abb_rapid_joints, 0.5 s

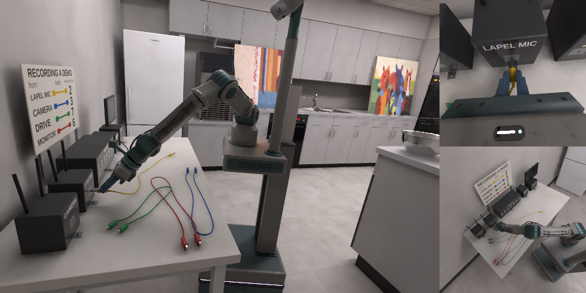R joints -69 62 -32 83 -18 7 63, 599 487 60, 67 17 -73, 25 -97 0, 13. Torso joints 543. Base. Camera 212 1207 470, -2 -96 -29, -100 -1 8
MoveAbsJ [-68.9,62.4,-32.1,82.5,-17.6,6.8,63.5], vmax, fine, tool0;
g_MoveTo 12.6;
Set_torso [542.7];
Set_base [0.0,0.0,0.0];

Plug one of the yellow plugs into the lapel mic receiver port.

MoveAbsJ [-66.6,63.3,-30.6,79.4,-17.7,7.9,62.5], vmax, fine, tool0;
g_MoveTo 0.0;
